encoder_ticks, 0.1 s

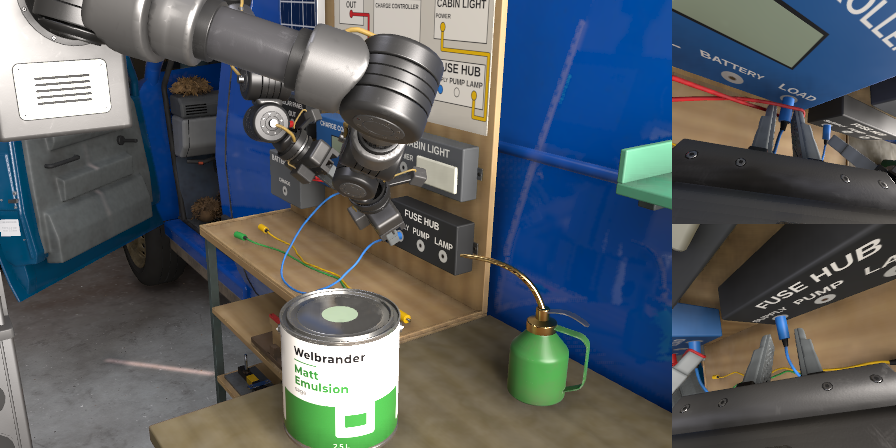R joints 70 45 -109 106 -13 -31 -46, 569 -177 956, 57 41 -72, 0 -87 -49, 27. L joints 88 -4 -124 96 -48 -53 13, 572 -35 1001, 71 -21 -67, 1 -95 31, 19. Torso joints 889. Base. Camera -140 -1157 1387, 49 81 -33, 85 -52 -1
2843,2555,813,3249,1906,1698,1528,27,3053,2004,640,3144,1502,1449,2191,19,889,0,0,2048

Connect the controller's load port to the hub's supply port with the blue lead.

2857,2592,816,3291,1891,1698,1534,27,3052,1996,631,3120,1567,1469,2146,27,889,0,0,2048
